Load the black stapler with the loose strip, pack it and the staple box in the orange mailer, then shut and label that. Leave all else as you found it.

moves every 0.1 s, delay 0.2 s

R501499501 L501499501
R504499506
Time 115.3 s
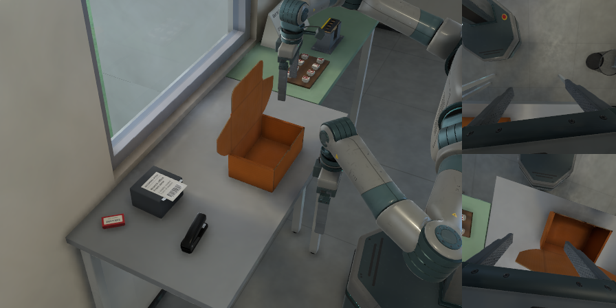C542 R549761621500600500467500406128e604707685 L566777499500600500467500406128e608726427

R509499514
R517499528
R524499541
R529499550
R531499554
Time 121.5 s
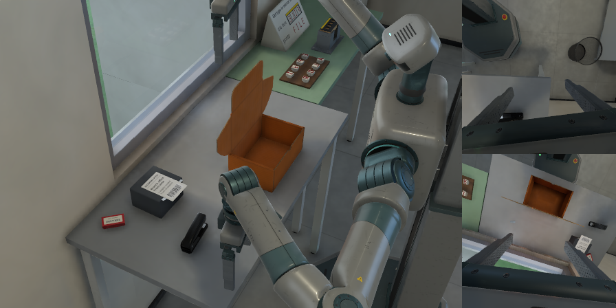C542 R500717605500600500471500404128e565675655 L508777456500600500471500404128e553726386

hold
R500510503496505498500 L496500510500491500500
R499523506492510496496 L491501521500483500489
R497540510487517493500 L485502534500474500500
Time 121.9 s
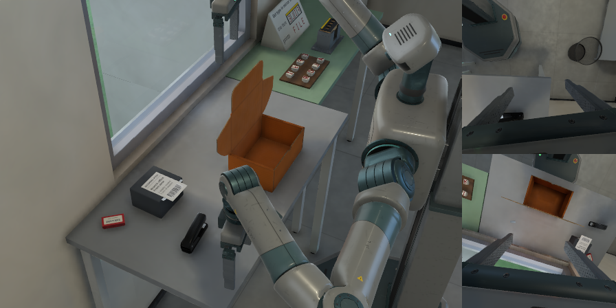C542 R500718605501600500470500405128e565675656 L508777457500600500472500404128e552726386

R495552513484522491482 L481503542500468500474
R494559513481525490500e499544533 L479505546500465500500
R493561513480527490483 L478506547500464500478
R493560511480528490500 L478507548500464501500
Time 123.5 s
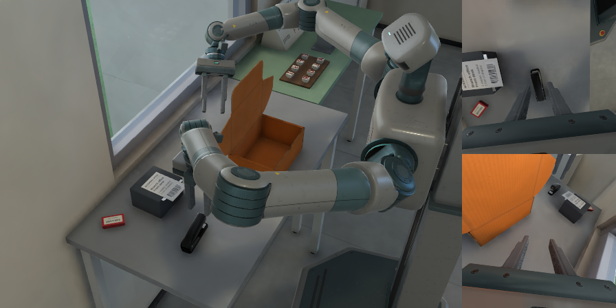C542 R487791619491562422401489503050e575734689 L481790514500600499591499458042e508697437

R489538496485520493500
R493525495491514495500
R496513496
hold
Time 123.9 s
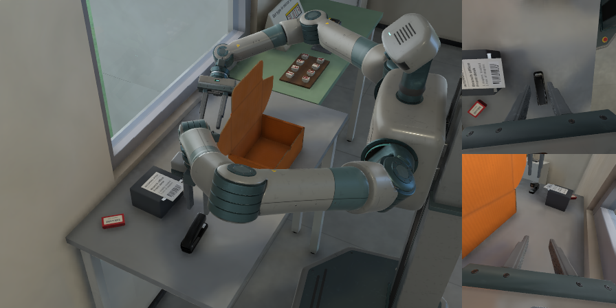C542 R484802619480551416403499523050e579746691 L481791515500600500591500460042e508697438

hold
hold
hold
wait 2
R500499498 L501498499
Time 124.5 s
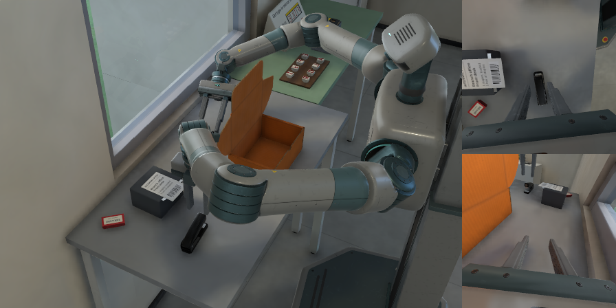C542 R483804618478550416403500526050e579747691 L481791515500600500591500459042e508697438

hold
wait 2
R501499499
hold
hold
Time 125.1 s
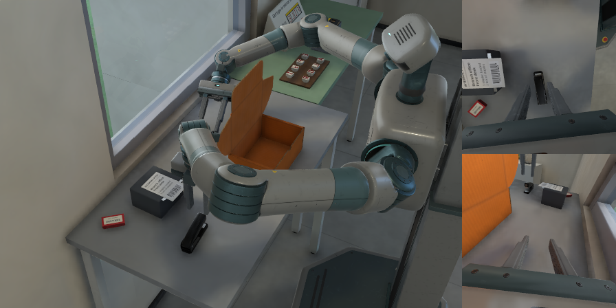C542 R483804618478550416403500526050e579747691 L481791515500600500591500459042e508697438

L501507499500499501500
L501516499
L502524500
L501528500
L501527500e490524502
L501524499e491524501
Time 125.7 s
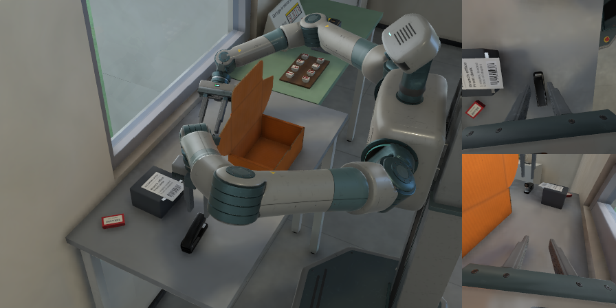C542 R483804618478550416403500526050e579747691 L481796515500600500592500460042e506700438

L501516499
hold
hold
L501500500500500500460
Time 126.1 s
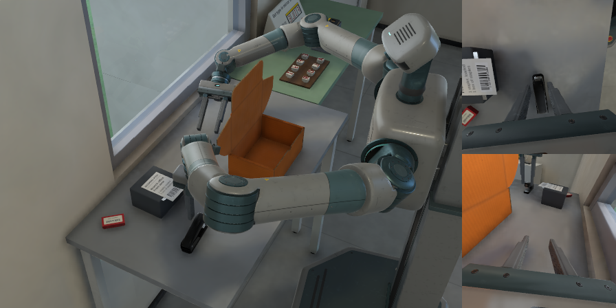C542 R483804618478550416403500526050e579747691 L481803514500600500592500460042e504706438

L501499500500500500460
L500499500500500500460
hold
hold
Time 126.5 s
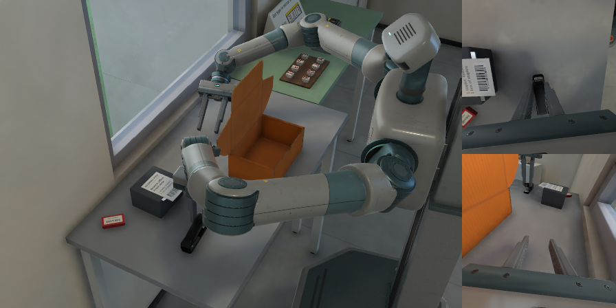C542 R483804618478550416403500526050e579747691 L481803514500600500592500460025e504706438

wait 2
L501489500
L501478503
L501466514
L501459527500499501500
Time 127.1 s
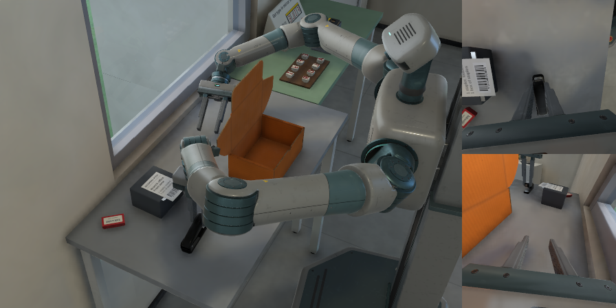C542 R483804618478550416403500526050e579747691 L481802515500600500592500460026e505705438

L500457542
L498457552500498500500e491474548
R501499500 L496461559500498500500e490476557
L493464562500498500500e490480561
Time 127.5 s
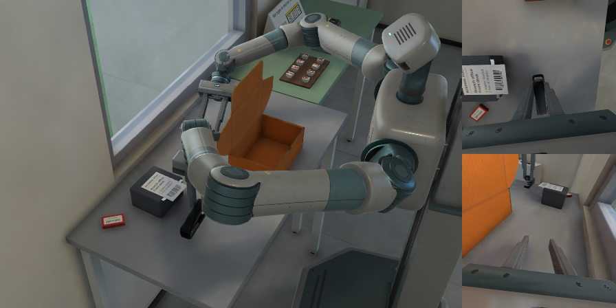C542 R483804618478550416403500526050e579747691 L481790523499600500592501461026e503698446

L492469565500498500500e491485564
L491474567500498501500e492489567
L491482569500497501500e493494570
L491489571501497501500e494500571
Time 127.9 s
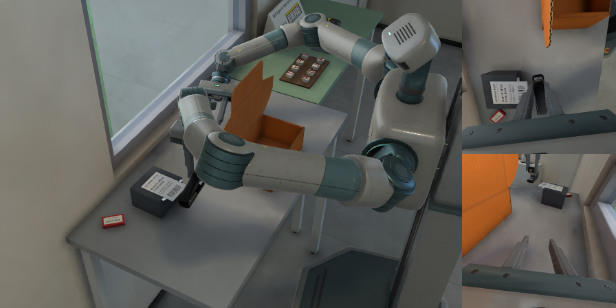C542 R483804618478550416403500526050e579747691 L478779543500600500593500463026e500692465

L493497572501497501500
L496505571501497501500
L500513570500497501500
L503520568500496501500
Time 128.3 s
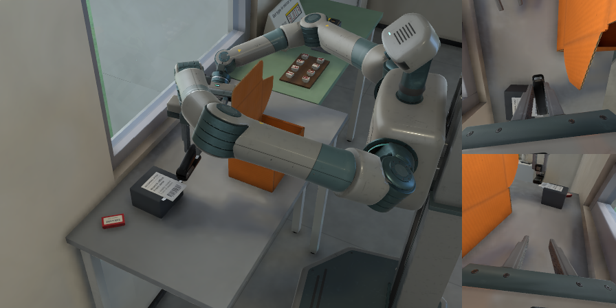C542 R483804618478550416403500526050e579747691 L475776565500600500594500466026e498693488

L507527565501496501500e504523569
L510532563501496501500
L512537559501496501500
L513541553501496500500
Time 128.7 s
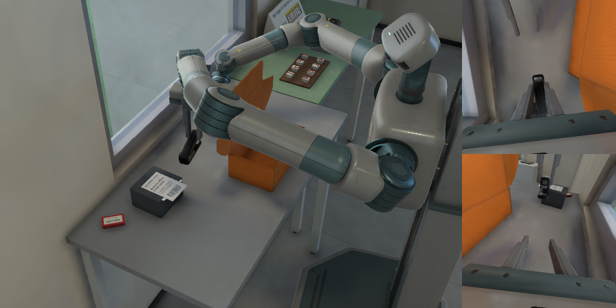C542 R483804618478550416403500526050e579747691 L475783587500600499595500470026e499699509

L510541540
L508537526501497501500
L505530513
L503523505500499501500e502515513
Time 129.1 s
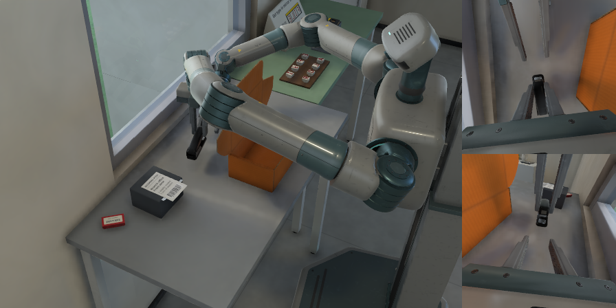C542 R483804618478550416403500526050e579747691 L479795603500600500596500474026e501709524

L502514501
L501507499
hold
hold
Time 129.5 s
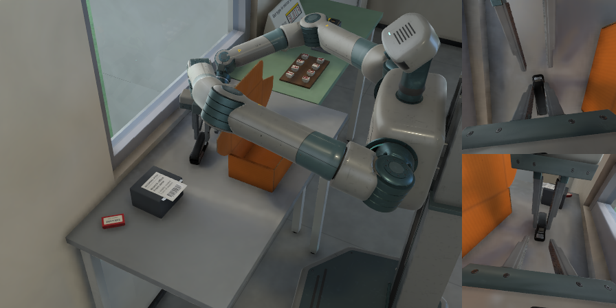C542 R483804618478550416403500525050e579747691 L479803606499600500597501475026e501712526

R498503492499500500497
R495507485
R492511478
R491512474
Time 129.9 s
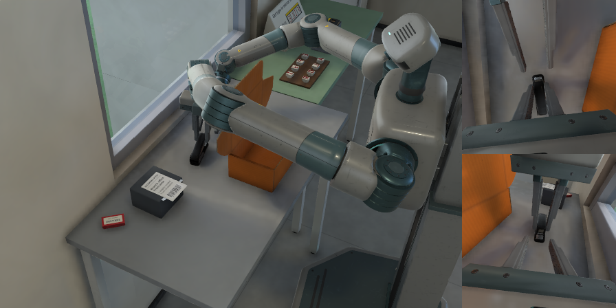C542 R482805616478549416403500525047e578748690 L479803606499600500597501475026e501712526

R492512475
R494511477
R497508484
hold
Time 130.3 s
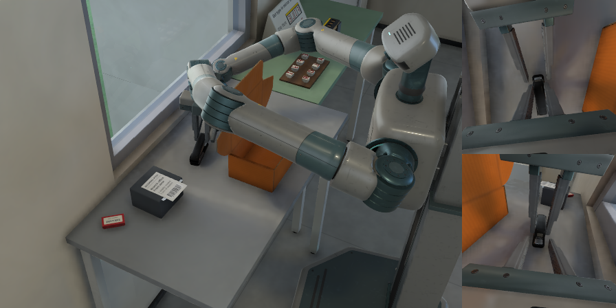C542 R480809608478549416403500525047e574751687 L479803606500600500597500475026e501712526

hold
R500499498
hold
R500499499500500500460
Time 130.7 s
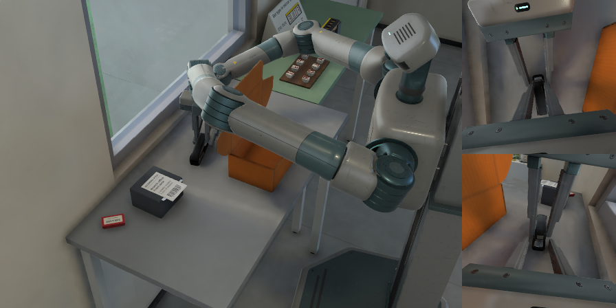C542 R479810607478549416403500525047e573752686 L479803606499600500597500475026e501712526

R501499499500500500460
R501499499500500500466
hold
hold
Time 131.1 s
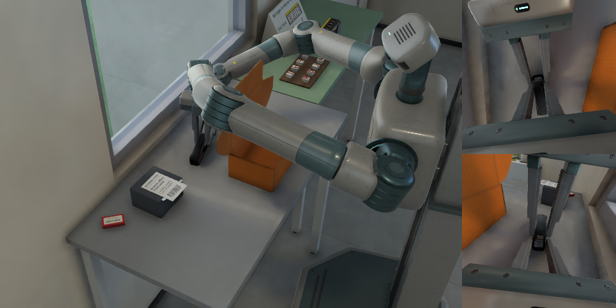C542 R479810607478549416403500525033e573752686 L479803606499600500597501475026e501712526

hold
L500494497502500499505
L500488495505500499500
L499481491509500498500
L497475486512500497500
L496472482513500496500
L495473478514500496500
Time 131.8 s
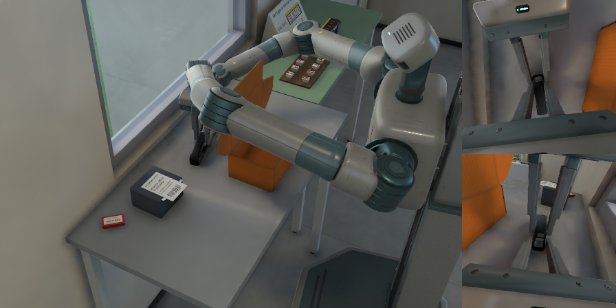C542 R479810607478549415403501525033e572752686 L479799604501600508597501475026e498710518

L494476476514499496500
L494479473514499496500
L493483471514500496500e490505442
L492487470514500496500
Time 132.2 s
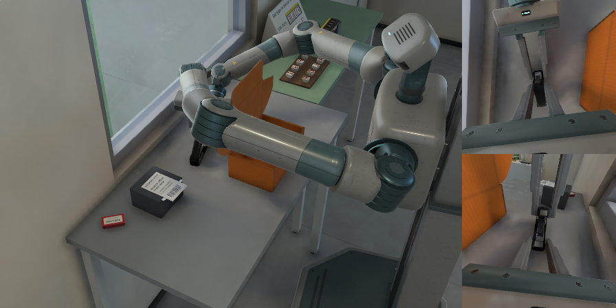C542 R479810607478549416403501525033e572752686 L478792599505597523597501475026e494708500

L492491468514500496500
L492496468514500496500
L492500467513500496500
R500499500501500501500 L492504468513500496500
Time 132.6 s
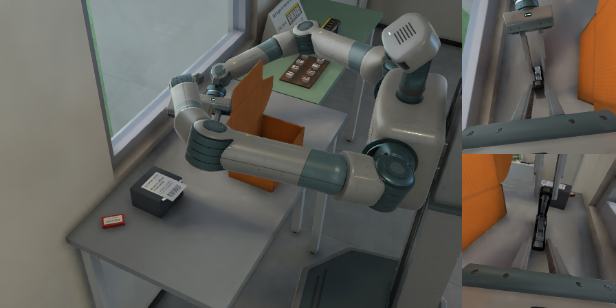C542 R479810607479549416403501525033e572752686 L475788589510591541597501475026e492712481

L492508469513500496500
L492512470513500496500
L493516471513500496500
L494519473514500496500
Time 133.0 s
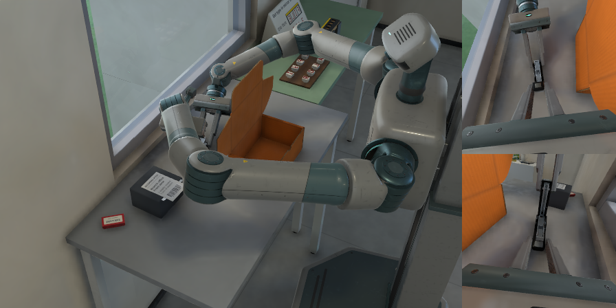C542 R479810607479549416403501525033e572752686 L473788581513584552597501475026e492721464

L495520477512500497500e506536466
L496518482511500497500e506532473
L498513489
hold
